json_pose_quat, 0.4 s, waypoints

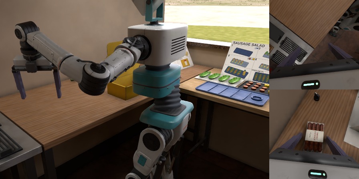R 595 -608 18, 5 -54 -84, -100 -9 0, 112. L 286 535 202, 11 -14 -98, -79 -61 0, 128. Base. Camera -488 1051 550, 50 -79 -36, -84 -54 0
{"right": {"position": [0.595, -0.608, 0.018], "rotation": [0.190, 0.708, -0.647, 0.212], "gripper": 0.112}, "left": {"position": [0.286, 0.535, 0.202], "rotation": [0.039, 0.893, -0.440, 0.083], "gripper": 0.128}, "base": [0.000, 0.000, 0.000]}

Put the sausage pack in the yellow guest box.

{"right": {"position": [0.594, -0.609, 0.018], "gripper": 0.057}}
